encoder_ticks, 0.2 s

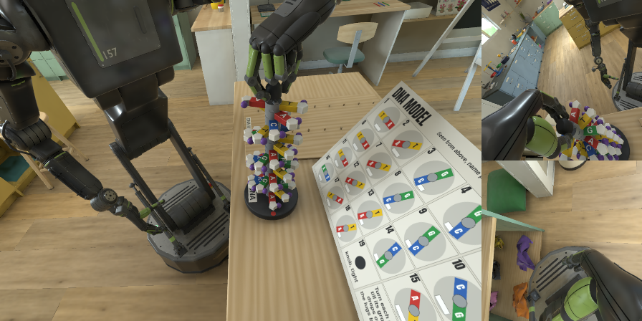R joints -34 18 -16 75 69 -20 39, 121 -144 545, 10 87 -48, 43 -47 -77, 96, tips 15 -12 123, 21 106 124, 4 106 125, -13 107 122, -28 104 102. L joints 95 28 -80 72 125 -89 -67, 492 80 1122, 1 -1 -100, 42 91 -1, 22, tips 15 -28 124, 24 -65 126, 6 -66 125, -10 -41 60, -21 -40 54. Torso joints 461. Base. Camera 713 -194 1307, -54 45 -71, 69 71 -8
1660,2252,1862,2902,2832,1825,2494,96,15,-12,123,21,106,124,4,106,125,-13,107,122,-28,104,102,3130,2372,1141,2863,3472,1034,1282,22,15,-28,124,24,-65,126,6,-66,125,-10,-41,60,-21,-40,54,461,0,0,2048

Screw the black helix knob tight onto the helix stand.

1656,2251,1865,2909,2823,1822,2503,96,15,-12,123,21,106,124,4,106,125,-13,107,122,-28,104,102,3143,2342,1122,2818,3494,988,1208,26,15,-26,124,24,-68,126,6,-69,125,-10,-42,59,-21,-40,53,460,0,0,2048
